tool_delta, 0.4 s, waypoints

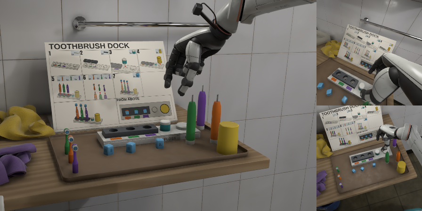R 56 223 1071, -33 94 -12, -43 -3 90, 41, tips 22 23 176, 21 110 178, 9 61 105, -14 57 94, -30 56 85. Camera 1190, 1 26 97, 100 -3 0

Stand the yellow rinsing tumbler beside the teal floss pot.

R492472472490498532500t500499500i500500500m500500500r500500500l499500500
